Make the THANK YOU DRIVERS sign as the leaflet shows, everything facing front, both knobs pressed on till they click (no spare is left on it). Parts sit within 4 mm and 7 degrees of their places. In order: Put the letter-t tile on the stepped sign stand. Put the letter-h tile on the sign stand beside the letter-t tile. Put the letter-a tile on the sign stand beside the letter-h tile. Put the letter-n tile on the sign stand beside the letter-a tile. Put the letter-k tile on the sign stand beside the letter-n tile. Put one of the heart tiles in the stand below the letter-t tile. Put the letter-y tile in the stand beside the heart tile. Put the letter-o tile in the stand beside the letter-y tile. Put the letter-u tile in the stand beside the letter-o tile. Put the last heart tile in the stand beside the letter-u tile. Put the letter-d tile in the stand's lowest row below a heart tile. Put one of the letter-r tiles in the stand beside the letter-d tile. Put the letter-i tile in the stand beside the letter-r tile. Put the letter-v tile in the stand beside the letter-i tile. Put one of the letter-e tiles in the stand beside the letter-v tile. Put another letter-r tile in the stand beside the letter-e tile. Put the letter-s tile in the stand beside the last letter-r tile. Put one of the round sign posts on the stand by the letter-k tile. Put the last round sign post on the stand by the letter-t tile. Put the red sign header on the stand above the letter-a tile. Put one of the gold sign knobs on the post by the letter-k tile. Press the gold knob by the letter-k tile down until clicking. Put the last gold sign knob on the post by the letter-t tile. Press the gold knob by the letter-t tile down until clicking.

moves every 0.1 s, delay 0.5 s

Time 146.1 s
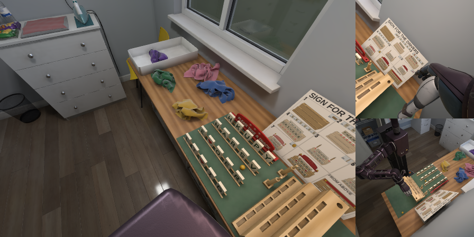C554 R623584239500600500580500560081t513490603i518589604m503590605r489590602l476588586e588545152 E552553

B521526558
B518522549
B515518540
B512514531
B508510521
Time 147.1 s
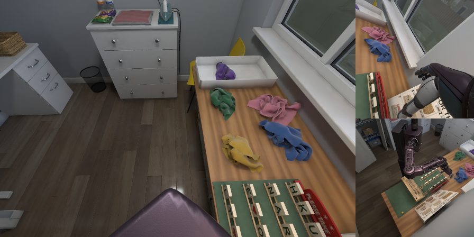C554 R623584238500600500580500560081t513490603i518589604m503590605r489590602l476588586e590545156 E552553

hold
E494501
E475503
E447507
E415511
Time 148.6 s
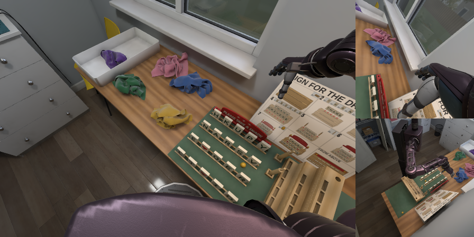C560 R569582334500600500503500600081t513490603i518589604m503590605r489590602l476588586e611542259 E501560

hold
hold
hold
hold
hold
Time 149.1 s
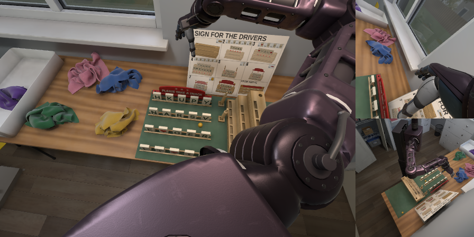C564 R504580357500600500450500587081t513490603i518589604m503590605r489590602l476588586e580541315 E469564

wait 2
Ri501500500r500489501l500497502
Rm501500500r500467495l501480506
Ri502500500m502500500r501448473l505453495
Rr502456458l506449471
Rr502478460l504467461
Rr501496478l501491470
Rl500500489
Rt500502501i500498501m500498500r500500497l500501495
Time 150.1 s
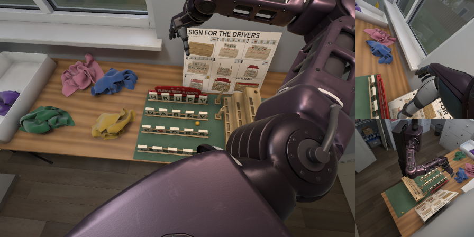C565 R501580358500600500448500585081t513490603i518589604m503590605r489584603l476586587e578541317 E468564

R501501498t500505501i500492501m500495500
R503502497i500493501
R502502497t500507501i500495500m500495500
Rt500506500i500496500m500495500
Rt500505500i500496500m500495500
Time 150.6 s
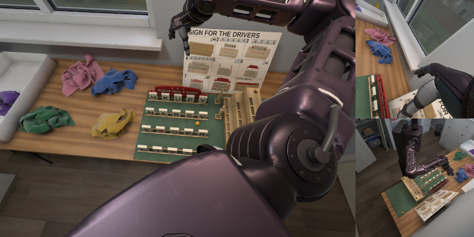C565 R501580358500600500448500585081t513489603i520589604m505590605r492534557l482532553e578541317 E468564

R499500499t500504500i500495500m500495500
Rt500505500i500496500m500495500
Rt500505500i500496500m500495500
Rt500505500i500496500m500495500
R499499498t500505500i500496500m500495500
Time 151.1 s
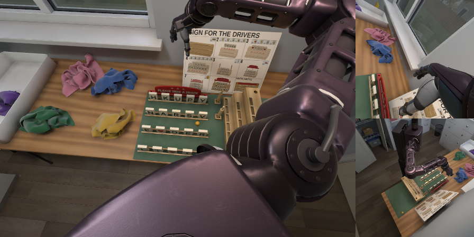C565 R502581357500600500448500585072t513498605i520580605m505583605r492534555l482533550e579542317 E468564

Rt500505500i500496500m500495500
Rt500504500i500495500m500495500
Rt500504500i500496500m500495500
Rt500504500i500495500m500495500
Rt500504500i500495500m500495500
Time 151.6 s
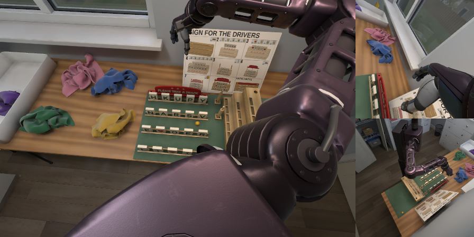C565 R502581357500600500448500585058t513504604i520574605m505575605r492534555l482533550e579542316 E468564

Rt500504500i500495500m500495500
R499501501501501501500t500504500i500495500m500495500
R500503505503502503500t500504500i500495500m500495500
R502505510506504504500t500504500i500495500m500495500
R503506513508505506500t500504500i500495500m500495500
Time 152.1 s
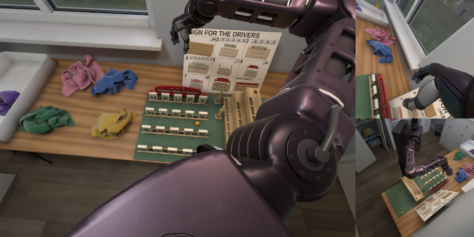C565 R502581357500600500448500585046t513510605i520568605m505568605r492534555l482533550e579542316 E468564

R504507515510505507500t500504500i500494500m500495500
R506508516511504508500t500504500i500494500m500495500
R508508516513503509500t500505500i500494500m500495500
R509508514515502510500t500505500i500494500m500495500
R510508510515500510500t500505500i500494500m500495500
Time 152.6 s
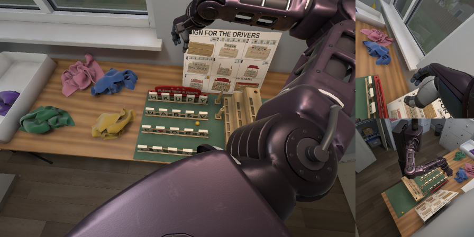C565 R502582359497600504451495587031t513516605i520559605m505560605r492534555l482533550e580543316 E468564

R511508504515497508500t500505500i500494500m500495500
R510509497515493506500t500505500i500494500m500495500
R510512490513489504500t499505500i500494500m500495500
R510515482510485501500t499505500m500495500e516500478
R511519474507482497500t500505500m500495500
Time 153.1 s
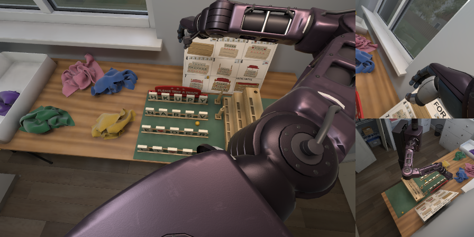C565 R506586368483595526459469586017t513523605i520551606m505552605r492534555l482533550e585547311 E468564

R512524466504480494500t500506500
R514529460500479490500t500506500
R518533456496478487500t501508497i500498499m500497498
R524536453492478483500t501506498i500499500r500500498l501500498
R529536452490479480500t501503499i500501500m500499499
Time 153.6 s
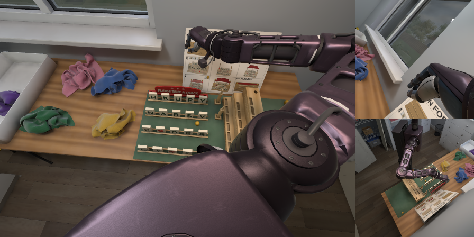C565 R511592366468584543451446569001t512530605i520542605m505545606r492534555l482533550e593549301 E468564

R535537450488480477500t501505499i499500500m500498500e492455506
R541535451487480475500m500498499r500501499l500500499e496469499
R546531454487482474500t501504499m500499500r500501499e497478496
R554530455486484470500t501503499i501500500m500499499e498479495
R560527458487486468500r500500501e496478497
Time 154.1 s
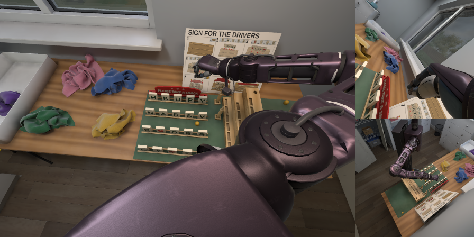C565 R518606348469590532423457547000t512534605i520540605m505541605r492534555l482533550e599545290 E468564

R549516471491490474500l500500501e495482500
R532507482494493482500t500504499e496489501
R520504489496495488500i499500500
R513502494498497492500
R506501497499498496500l501500499
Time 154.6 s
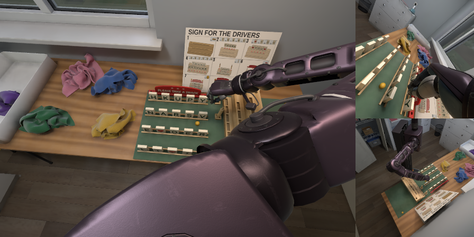C565 R538622323499600506403497524000t512534605i519541605m505542605r492534553l482533548e598531290 E468564

hold
hold
hold
hold
R498500500
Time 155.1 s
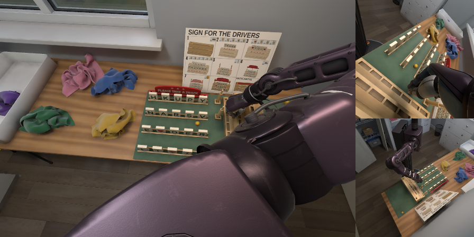C565 R557627313530595497405530510000t512534605i520541605m505542605r492534554l482533549e596524290 E468564

R497500501
hold
hold
hold
hold
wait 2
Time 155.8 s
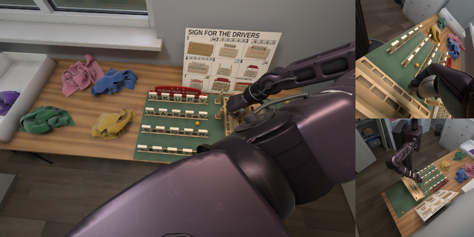C565 R557627313531595497405531509000t512534605i519541605m505542605r492534554l483533548e596525290 E468564

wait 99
R500507499
R501516498
R503526498
R504532498
R503533498
R502531498
R502525498
R503519499
R505511499
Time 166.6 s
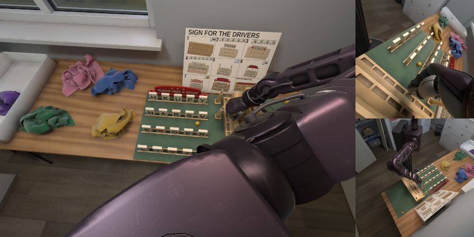C565 R558634312531595497405531509000t512534605i519541605m505542605r492534554l483533548e596529293 E468564

R507504499
R508501499
R510501498
R512501498t500500499i500498499
R513502498l500500501
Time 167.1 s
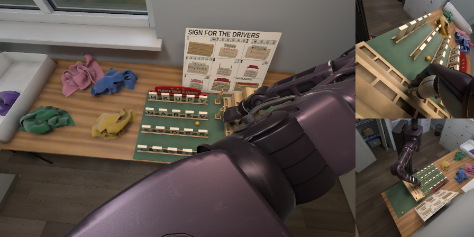C565 R560648312530595497405531509000t512534605i519541605m505542605r492534554l483533548e596541297 E468564

R513502498
R511501497t501502499i500498499
R507500497r500500499l500500499
R502497498t501503499i499499499r500500498
R495491499t501502499i500499500l500500498
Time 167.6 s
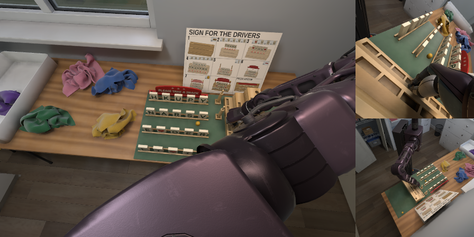C565 R565650312530595497405531509000t513538604i520543606m506543606r492534554l483533548e597541297 E468564

R490486499t500502499
R488485499
R489489500r500500499l500501499
R493494500
hold
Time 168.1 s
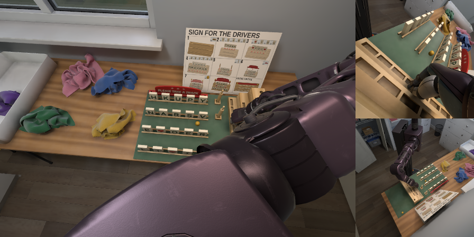C565 R569650311531595497405531509000t512537604i520541605m506543606r492534553l482533548e597540295 E468564

hold
Ri499499499
R497499500
R492498499500498501500t501500500i500503501m500502500r500500501l500500501
R485497497501494502500t500491500i501512501m500511500r500500502l501499502
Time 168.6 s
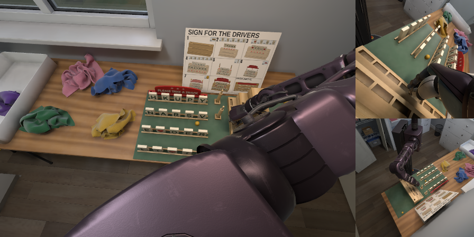C565 R565644311531595497405531509000t512535604i521541605m505542605r492534551l482534546e596535296 E468564

R472495494501488505500t501486500i501517500m501515500r500500504l501499503
R460493490501482508500i500515500m500514500
R448491489500476510500
R439490487499472512500i499504500l500500501
R435491486499470512500
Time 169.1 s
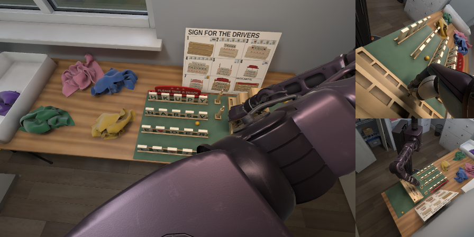C565 R563644311530595498405530507000t512534604i520542605m505543605r492534552l482534546e595535296 E468564

R435493485499469512500
R436495482501468510500
R436497479504466509500
R438500476506466509500
R438502474508466510500e460557518
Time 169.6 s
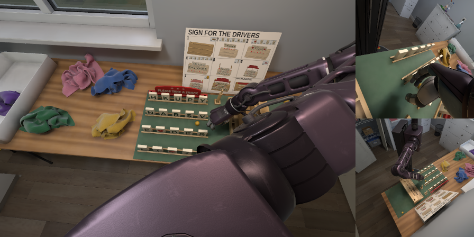C565 R542640307515599506405516474025t513521604i520558606m506558605r492534555l482533549e595541298 E468564

R440503474508466511500
R444504476507468511500
R452505479505473510500
R463505483504479508500
R477505489502487505500
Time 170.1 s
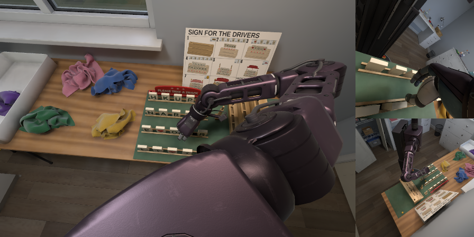C565 R505638297488598513440503420026t513520604i520558605m505559605r492534555l482533550e585569306 E468564

R488504494501493502500
R495503497
hold
hold
hold
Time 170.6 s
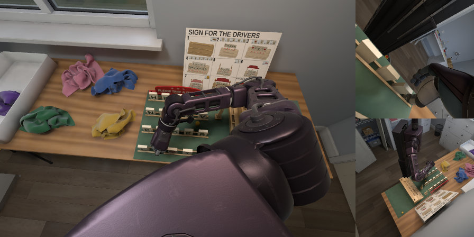C565 R479640286465593512484506401026t513520604i520558605m505559605r492534555l482533550e562591312 E468564

hold
hold
R501500499
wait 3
R500503500500500501500
R500508500
